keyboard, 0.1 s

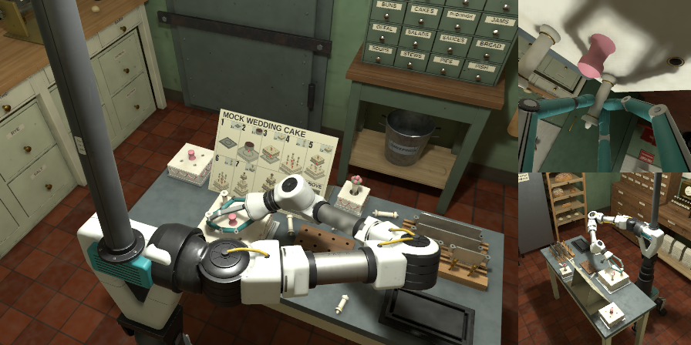R -170 963 771, -85 52 7, -10 -2 -99, 7, tips 0 -22 198, 4 1 199, -4 2 200. Base. Camera 1098, -2 70 71, 100 3 0

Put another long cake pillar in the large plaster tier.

> f1 z12
